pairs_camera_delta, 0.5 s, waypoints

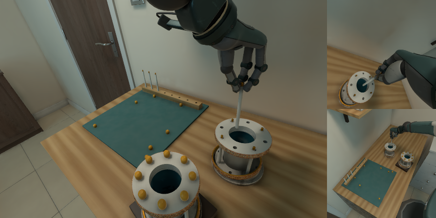R 158 -51 339, 25 77 59, 91 -39 12, 0, tips 15 38 124, 21 52 126, 4 53 125. Base. Camera 425, -13 -81 -57

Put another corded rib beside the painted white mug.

position x=+47 y=-16 z=+32 rotation rx=+1.0 ry=-0.4 rz=+1.2 thumb thumb_x=+0 thumb_y=+2 thumb_z=-1 index index_x=+0 index_y=+0 index_z=+0 middle middle_x=+0 middle_y=-1 middle_z=-1 | base forward=+0 left=+0 turn_left=+0.0
